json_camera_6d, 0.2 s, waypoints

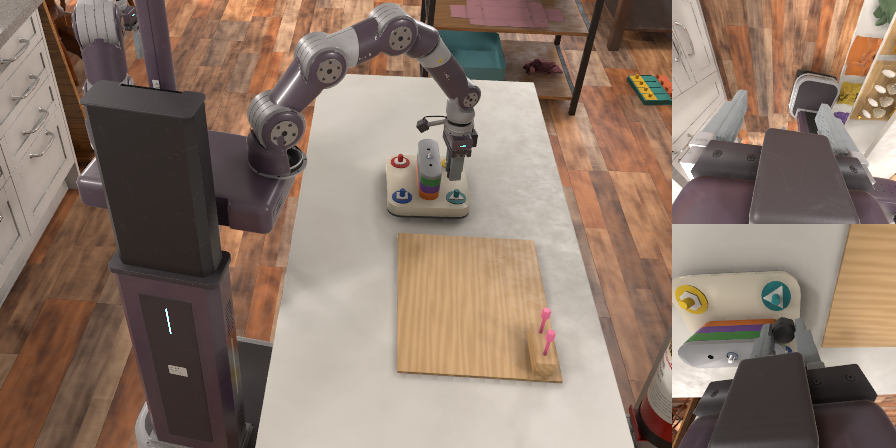R 295 -133 1854, 0 77 64, 12 63 -76, 30. L -576 -467 1989, -2 77 64, 98 15 -16, 94. Base. Camera 1219, 1 -76 -64
{"right": {"position": [0.295, -0.133, 1.854], "rotation": [0.993, -0.072, 0.092, 0.117, 0.635, -0.764], "gripper": 0.030}, "left": {"position": [-0.576, -0.467, 1.989], "rotation": [0.218, -0.624, 0.750, 0.976, 0.152, -0.157], "gripper": 0.094}, "base": [0.000, 0.000, 0.000]}

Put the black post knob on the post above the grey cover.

{"right": {"position": [0.250, -0.204, 1.900], "rotation": [0.897, -0.278, 0.342, 0.441, 0.584, -0.682], "gripper": 0.021}, "left": {"position": [-0.577, -0.467, 1.989], "rotation": [0.218, -0.625, 0.750, 0.976, 0.150, -0.158], "gripper": 0.094}, "base": [0.000, 0.000, 0.000]}
